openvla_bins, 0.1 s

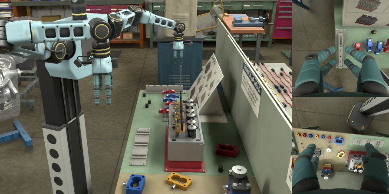R -143 -12 1125, 2 92 40, -3 -40 92, 112, tips 19 -66 131, 19 66 131, -19 66 131, -19 -66 131. L 202 -226 2076, 2 92 40, -7 40 -91, 20, tips 19 18 131, 19 -18 131, -19 -18 131, -19 18 131. Base. Camera 831, -2 -92 -40

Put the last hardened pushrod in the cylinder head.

128 128 128 128 128 128 255 128 128 128 128 128 128 128 128 128 128 128 128 128 132 129 128 128 128 47 128 128 128 128 128 128 128 128 128 128 128 128 128 128 128
